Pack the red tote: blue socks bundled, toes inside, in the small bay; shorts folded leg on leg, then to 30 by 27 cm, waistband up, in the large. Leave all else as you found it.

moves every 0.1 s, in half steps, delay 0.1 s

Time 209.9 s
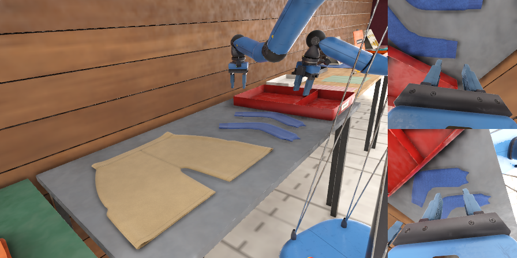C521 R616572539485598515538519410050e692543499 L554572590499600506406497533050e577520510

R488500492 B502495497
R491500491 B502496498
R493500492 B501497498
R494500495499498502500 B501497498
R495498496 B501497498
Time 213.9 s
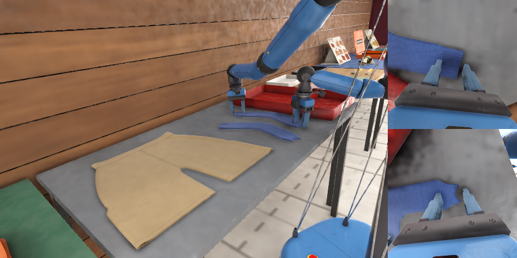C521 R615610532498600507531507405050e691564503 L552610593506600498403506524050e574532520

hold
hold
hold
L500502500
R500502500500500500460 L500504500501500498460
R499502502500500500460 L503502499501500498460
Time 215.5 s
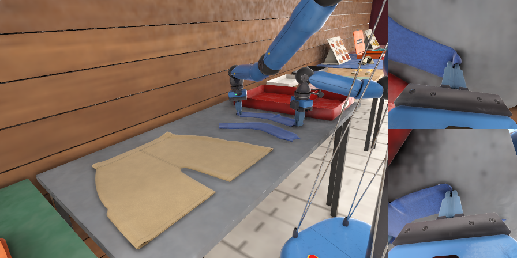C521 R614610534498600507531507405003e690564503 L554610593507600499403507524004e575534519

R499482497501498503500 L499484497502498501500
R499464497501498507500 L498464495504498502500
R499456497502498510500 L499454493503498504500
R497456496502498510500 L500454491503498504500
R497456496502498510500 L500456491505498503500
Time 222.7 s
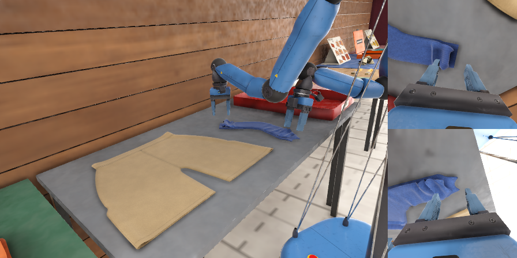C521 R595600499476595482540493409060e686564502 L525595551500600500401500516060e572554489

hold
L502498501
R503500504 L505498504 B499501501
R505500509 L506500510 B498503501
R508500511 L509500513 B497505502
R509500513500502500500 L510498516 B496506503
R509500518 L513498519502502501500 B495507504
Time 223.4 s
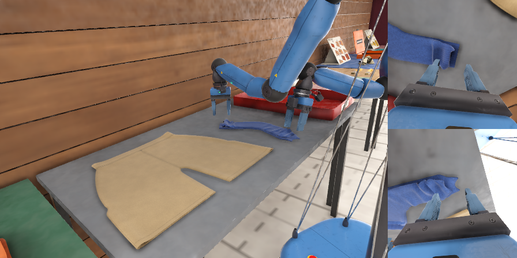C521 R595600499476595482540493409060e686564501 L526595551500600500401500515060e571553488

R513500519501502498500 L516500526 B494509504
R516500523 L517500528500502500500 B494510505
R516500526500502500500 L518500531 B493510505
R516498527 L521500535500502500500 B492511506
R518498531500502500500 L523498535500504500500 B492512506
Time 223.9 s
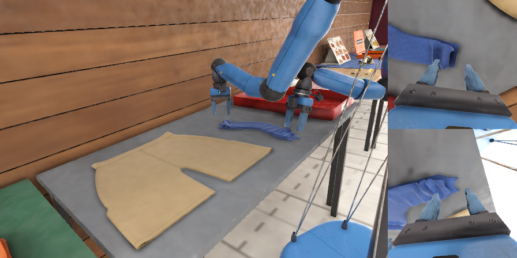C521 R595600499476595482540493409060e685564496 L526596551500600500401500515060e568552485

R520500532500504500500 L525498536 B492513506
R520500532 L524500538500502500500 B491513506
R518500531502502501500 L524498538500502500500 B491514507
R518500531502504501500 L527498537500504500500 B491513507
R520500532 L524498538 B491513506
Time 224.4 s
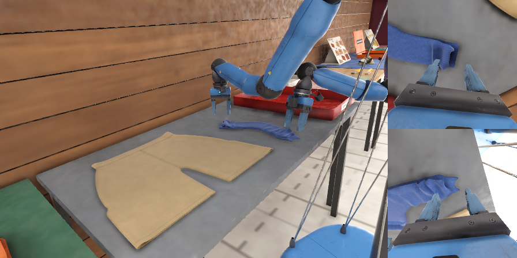C521 R595600499476595482540493409060e683564488 L525595551500600499401500515060e564548482

R520500532501502498500 L524500538502502501500 B491513506
R519500529501502498500 L523500535502502501500 B492513506
R516500527500502500500 L522500533501502498500 B493511506
R516500527500502500500 L518498531501502498500 B493510505
R515500525500502500500 L518498531500502500500 B493510505
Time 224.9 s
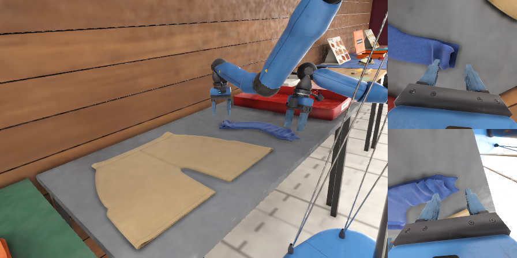C521 R595600499476595482540493409060e681564481 L526595551500600500401500515060e560544480

R515500520500502500500 L517500524 B494509504
R512498517 L513498519500502500500 B495507504
R509500513500502500500 L512500517 B496506503
R506500512 L509500513 B497505502
R505500509 L505498509 B498503501
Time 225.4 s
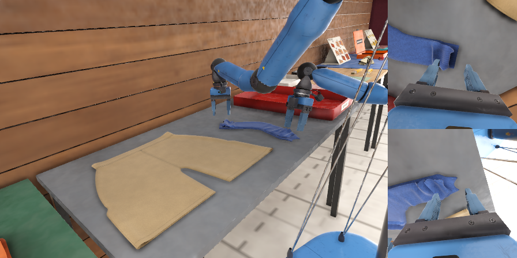C521 R595600498476595482540493409060e679564477 L526595551500600500401500515060e559542478

L502500505
hold
hold
hold
hold
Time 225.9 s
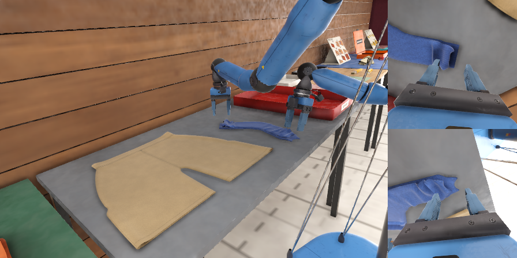C521 R595600499476595482540493409060e679564477 L526595551500600500401500515060e558541478

R500500500501500498496
R500504500511500492500
R499510497518500486500
R499512497519500483500
R499512497520500481500
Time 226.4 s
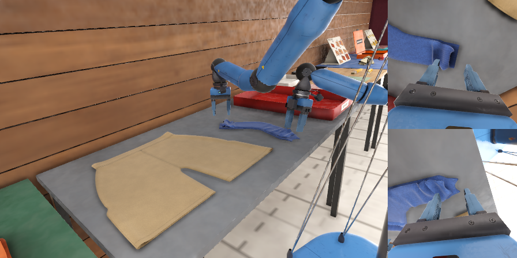C521 R595601498483598491540498408056e677564478 L526595551500600500401500515060e558541478

R498510499523500480500
R500510500522500482500
R501512498511502490500
R501516498
R502520501500500500500
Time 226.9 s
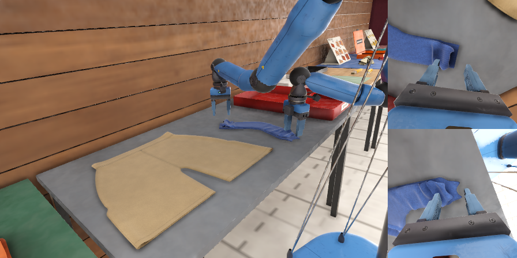C521 R595605498497600506539507408056e673564479 L526595551500600500401500515060e558541478

R502522501
R500520500
R498514499
R498508499
hold
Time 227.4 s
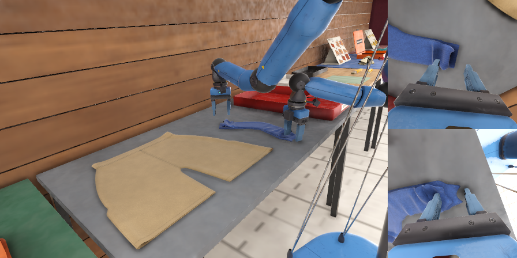C521 R595610498497600506540507408056e673564479 L526595551500600500401500515060e558541478

hold
R503500499500500500460
R500500500500500500460
R499500502500500500460
hold
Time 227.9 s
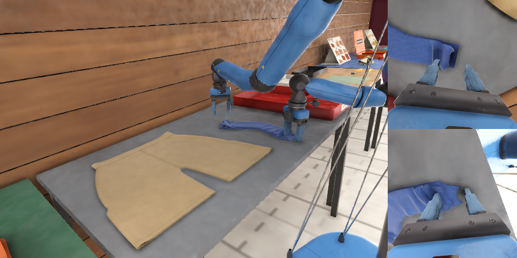C521 R595610498497600506540507408049e673564479 L526595551500600500401500515060e558541478

R500500500500500500460
R500500500500500500465
hold
hold
hold
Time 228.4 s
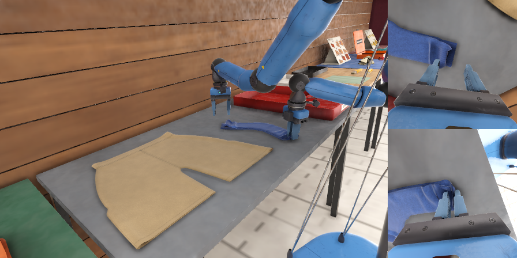C521 R594610499497600507540507408005e673564479 L526595551500600500401500515060e558541478

hold
hold
hold
R500502500
hold
R499502502
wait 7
R498480508502500501500
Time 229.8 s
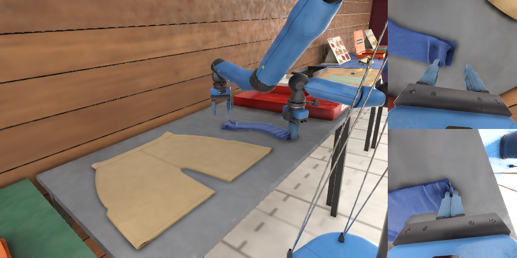C521 R594610499497600506540507408005e673564479 L526595551500600500401500515060e558541478

R495458515504500502500
R487454527
R482460538
R480470546497500496500
R478482550494498495500
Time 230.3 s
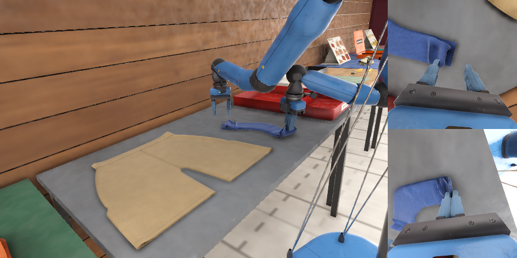C521 R591600506497600507539508408005e666564481 L526595551500600500401500515060e558541478

R476496550491498496500
R477510547489500495500
R485518535489500495500
R492522521490500497500
R494522513490500497500
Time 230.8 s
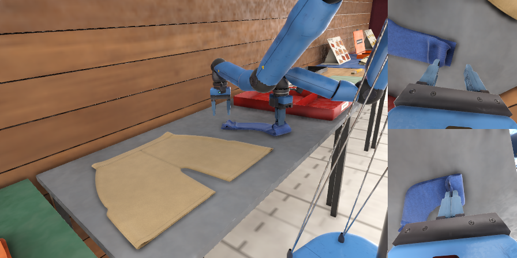C521 R586602518502600498540497408005e656562487 L526595551500600500401500515060e558541478

R494520513491500496500
R497512507
R499504502498500499517
hold
hold
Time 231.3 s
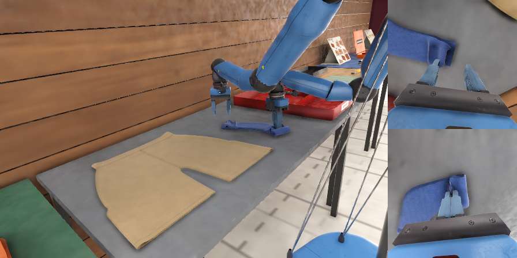C521 R585605520504600492540491409005e654561489 L526595551500600500401500515060e558541478

hold
hold
hold
hold
hold
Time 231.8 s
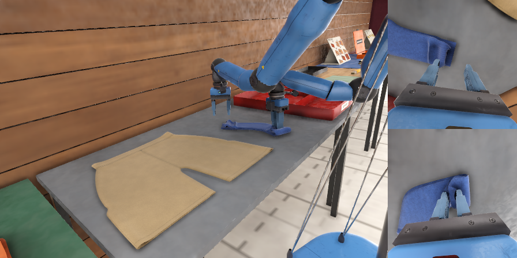C521 R585605520504600492540491409022e654561489 L526595551500600500401500515060e558541478

R499498502
R497496507502500501500
R495492515504500502500
R494492517504500502500
R492488516505500503500
R497478507509500504500
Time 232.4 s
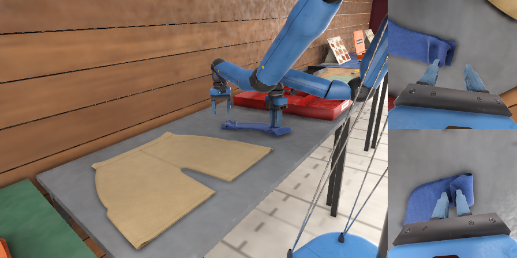C521 R584603523502600495540495408022e652560490 L526595551500600500401500515060e558541478

R501468498513500506500
R503464493514500507500
R504466491515500505528
R508474484512500503500
R510484474509500504500
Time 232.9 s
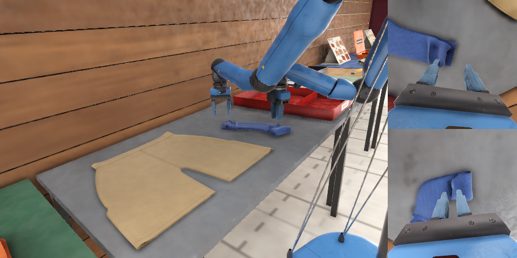C521 R585595521497600508540508409028e656562487 L526595551500600500401500515060e558541478

R512488470509500504500
R514490471507500503500
R509494482504500502500
hold
hold
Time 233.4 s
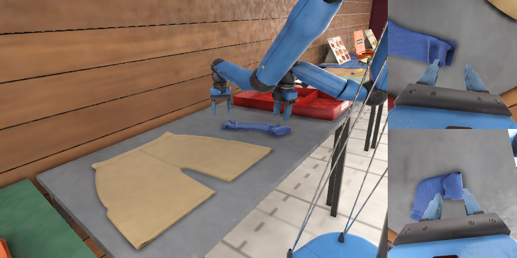C521 R587593516494599513540514409050e661563483 L526595551500600500401500515060e558541478

hold
hold
R501514494500502500500
R499530488498504499500
R500536487498506499500
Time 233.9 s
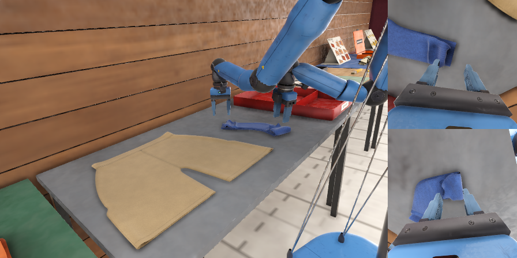C521 R587596515495599512538513409050e662563483 L526595551500600500401500515060e558541478

R499534488498506499500
R501530494
R501526498
R501528498
R500530500
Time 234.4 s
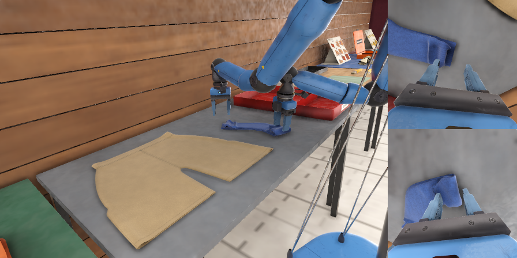C521 R587605513496599512536512407050e663564482 L526595551500600500401500515060e558541478

R500526500
R500522500
R500512500
R500504500500500500490
R499502502
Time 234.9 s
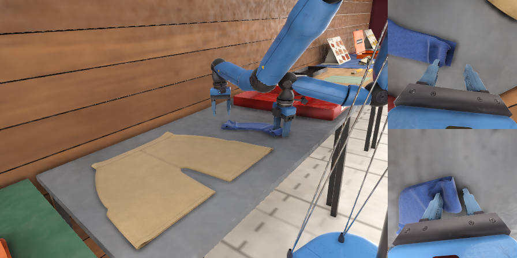C521 R587609513496599512536512407050e664564482 L526595551500600500401500515060e558541478

R497502505500500500479
R496500509
R497502510498500499490
R497502510498500499490
R497502510500500500490
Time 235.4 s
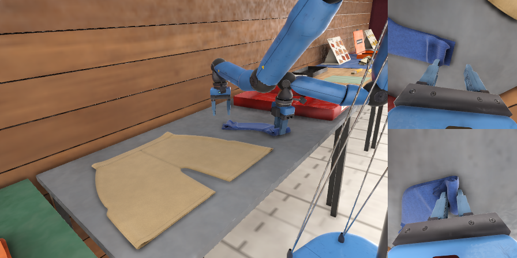C521 R586609515496599512536512407019e663563483 L526595551500600500401500515060e558541478

R497502510500500500490
R498502508
R498504504500500500497
R499504502
hold
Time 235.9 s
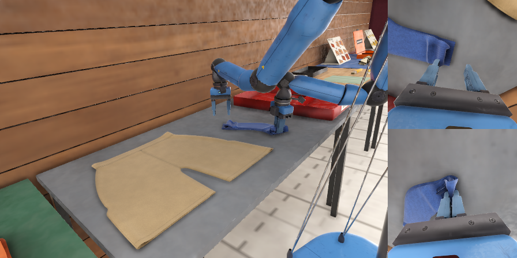C521 R585609517496599512536513407008e662563483 L526595551500600500401500515060e558541478

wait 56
R497482505500498500500
R494460513498496499500
R490454520498492499500
R485458526496488498500
R480468533493484497500
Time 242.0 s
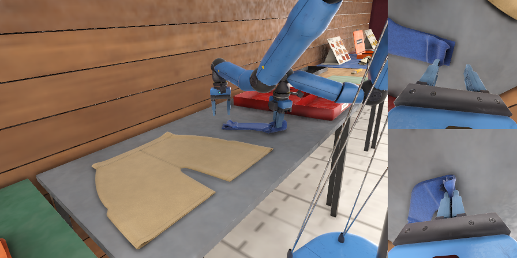C521 R584601520495599510540511409008e657562486 L526595551500600500401500515060e558541478

R476480540489482495500
R475498543488480492500
R474510541488480492500
R480518528488482492500
R488522516490484493500
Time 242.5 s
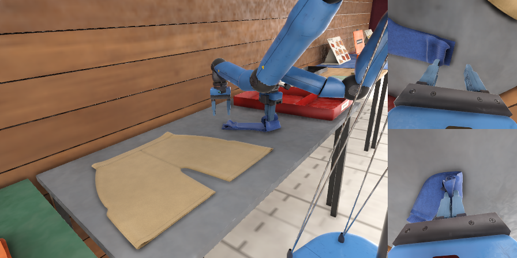C521 R577600531501600499556499417008e645557495 L526595551500600500401500515060e558541478

R493522510490486493500
R494520508490488493500
R495512506495492496500
R498504504499498497516
R500500500500500500500
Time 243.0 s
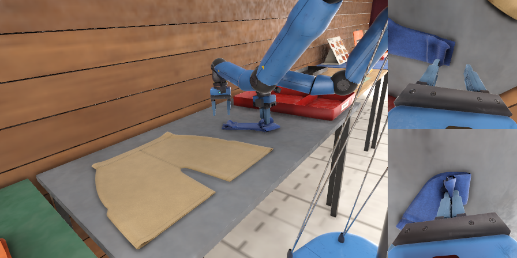C521 R575605533507599492564490424008e640555498 L526595551500600500401500515060e558541478

hold
hold
hold
hold
hold
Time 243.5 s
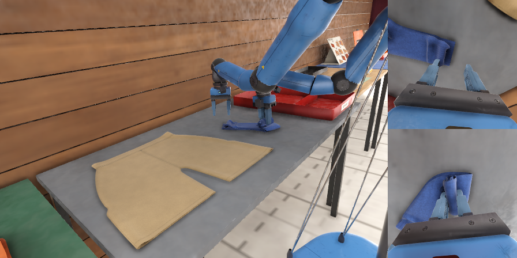C521 R575605533507599492564490424024e640555498 L526595551500600500401500515060e558541478

hold
R499498502
R493494505502498501500
R488490512503498504500
R485490513503498504500
R488488512503498504500
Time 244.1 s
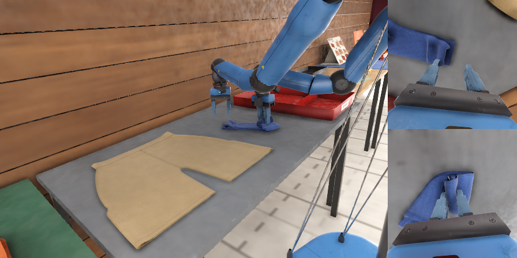C521 R573603535505600494565492424024e639554499 L526595551500600500401500515060e558541478

R492478507508498506500
R499466502511500510500
R504462497513500511500
R504462495511500510531
R508468488508502511500
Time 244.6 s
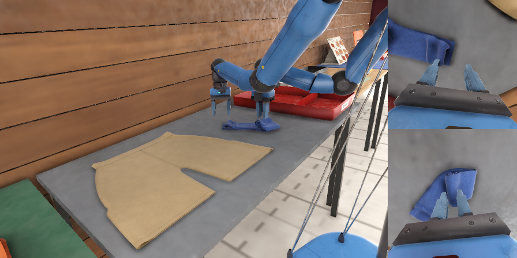C521 R572596536498600502566503425024e642556497 L526595551500600500401500515060e558541478

R515478483508506511500
R518482480507508508500
R518482482505506507500
R511488487505504504500
hold
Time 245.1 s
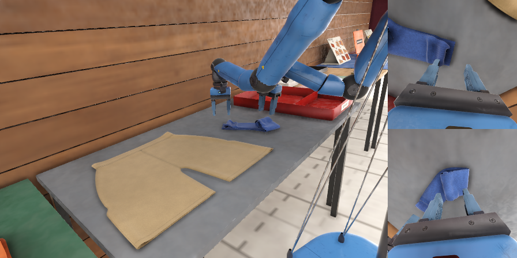C521 R576590532490599509561514422055e649559492 L526595551500600500401500515060e558541478

hold
hold
hold
R511520492499508497491 L489494486501502503500
R520538481499518497500 L476486471505502504500
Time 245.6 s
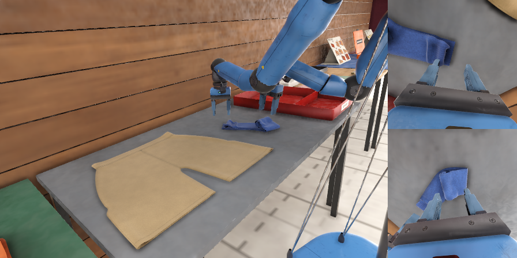C521 R576590531490599510560514421055e650560491 L525595551500600500401500515060e558542477

R525546476499520497500 L466482459506502505500
R521542479501518498500 L461482452505502507500
R513536486501512498500 L459480447505504507500
R504530495 L455478445507504508500
R500532500 L452478443507504508500
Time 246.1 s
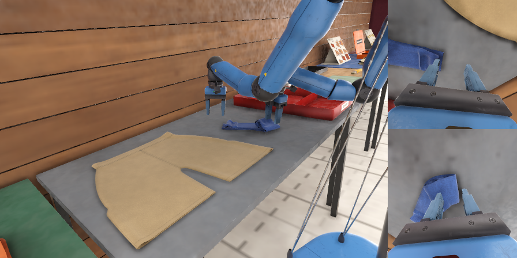C521 R581601526494599511548512413046e656562488 L515590538494600506402493518060e558549466

R500534500 L451476441506504510500
R500532500 L453476442505504509500
R500526500 L454478443505504507500
R500514500 L456478448507504508500
R500504500500500500491 L461480452505504507500
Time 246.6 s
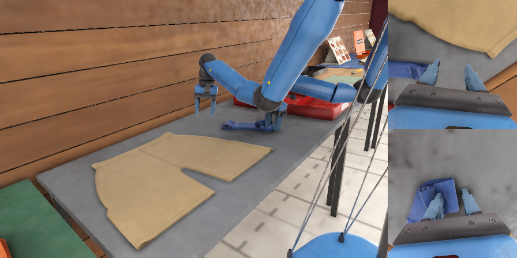C521 R581609527494599511548512413046e657562487 L502584523487598513403484521060e557554456

R499502502 L466484459504502506500
R497504507498500499482 L473488469504502506500
R496504509 L484492483
R496502509500500500473 L494498495
R497504507
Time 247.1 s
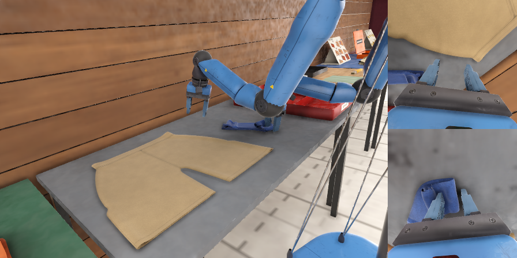C521 R580609528494599511548513413028e655562488 L495580514482597517405479522060e556555452

R499504506498500499490
R499504506
R497504505498500499497
R497504505 L500500500
hold
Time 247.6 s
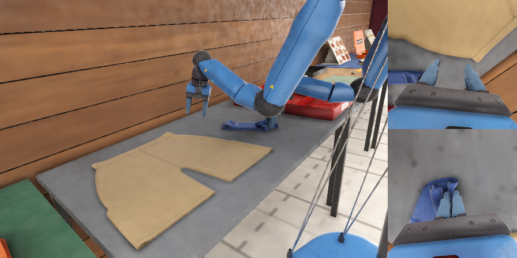C521 R579609530494599511548513413009e654561489 L495580514482597517405479522060e556555452

hold
hold
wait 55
R499482506501494498500
R495458511501486498500
R487446518498478499495
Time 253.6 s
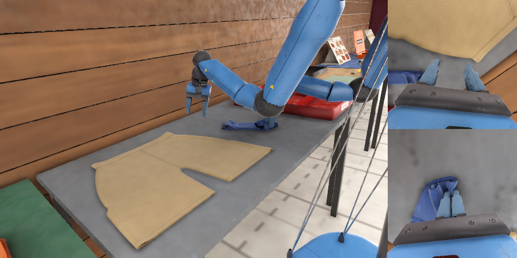C521 R579605531494599511552512416008e653561490 L495580514482597517405479522060e556555452

R481448522496472498500
R468456525496468498500
R460466527495468496500
R455480529496468494500
R449494527495468493500
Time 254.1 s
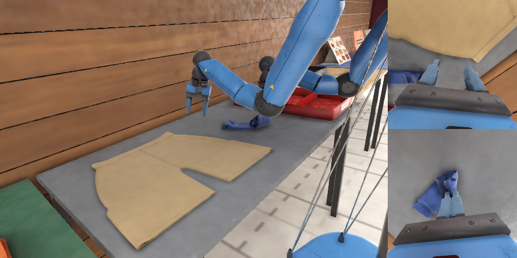C521 R570594538495600505575507434005e641555498 L495580514482597517405479522060e556555452

R448508521495468493500
R449516518495468493500
R455522510495468493500
R462524506495470491500
R474522503497476492500
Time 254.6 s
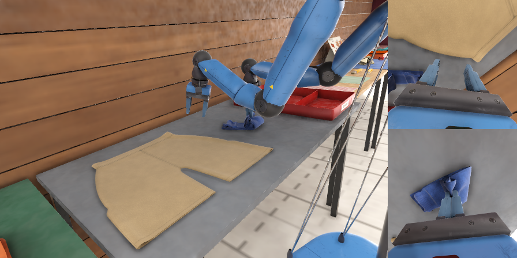C521 R557599543503600499591497459005e626544505 L495580514482597517405479522060e556555452

R486518502499480493500
R490518502498482495500
R490514502498486495500
R495508502499492497500
R499502502500496500519
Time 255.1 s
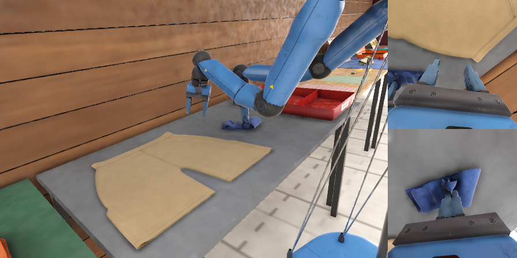C521 R554603543508600498596492472005e620538508 L495580514482597517405479522060e556555452

hold
R501500498
hold
hold
hold
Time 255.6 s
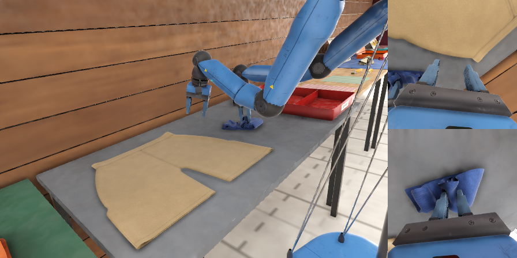C521 R554603543508600498596492473024e620539507 L495581514482597517405479522060e556555452

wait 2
R500498500
R492494503501500503500
R485492504500500504500
R482490505502500505500
R482488505503500508500
R490478502502500510500
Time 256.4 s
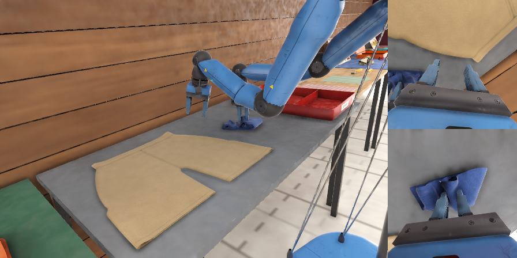C521 R551602544504600499596495473024e619538508 L495581514482597517405479522060e556555452

R502468501502500510500
R505462498504500511500
R508464497504502511536
R518470495502506510500
R532476493503512508500
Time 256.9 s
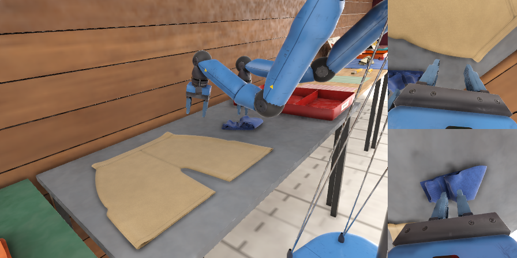C521 R551593544494600502596506472024e626544505 L495580514482597517405479522060e556555452

R540480490503514508500
R536482491503512508500
R520488494
R508496497500502500500
hold
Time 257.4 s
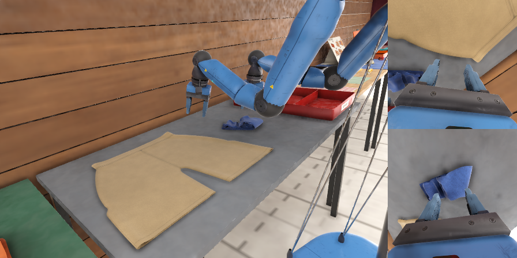C521 R559588542488599505592513463060e633550502 L495580514482597517405479522060e556555452

hold
hold
hold
R510518494500508504500
R521538488503516508500
